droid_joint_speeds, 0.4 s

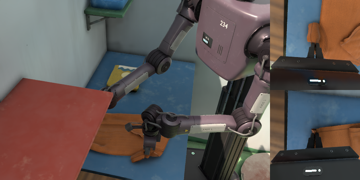R joints 32 -4 -16 49 7 -65 35, 649 -124 30, 29 -5 -96, -40 -91 -7, 3. L joints 0 -1 -20 94 -41 -92 35, 410 52 51, 5 0 -100, -43 -90 -2, 4. Torso joints 813. Base. Camera 774 693 987, -33 -70 -64, -91 41 2

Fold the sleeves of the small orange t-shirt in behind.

[-0.16, 0.02, 0.20, 0.29, -0.13, -0.03, -0.05, 0.98, -0.05, 0.00, -0.19, 0.24, 0.05, -0.13, 0.13, 0.98, 0.000, 0.000, 0.000, 0.000]
